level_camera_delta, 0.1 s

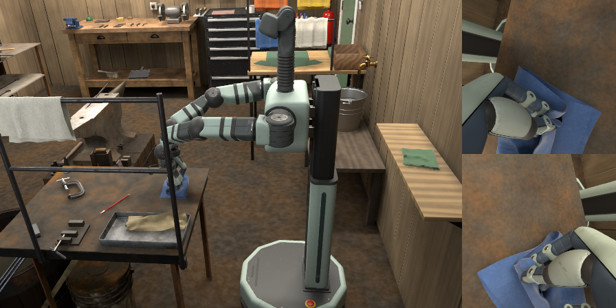R -308 976 1594, -44 86 -25, 87 48 10, 0, tips 13 33 106, 19 45 106, 4 44 107, -10 38 102. L -312 975 1498, -38 86 33, -83 -48 29, 0, tips 12 -32 105, 19 -41 105, 7 -41 106, -11 -38 103. Base. Camera 1724, -2 47 88, 100 4 0

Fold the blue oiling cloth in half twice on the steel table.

R501500501t504535483i497479490m500489494r500500501 L500500500t505468484i497517491m497510495r500500500 B500500500
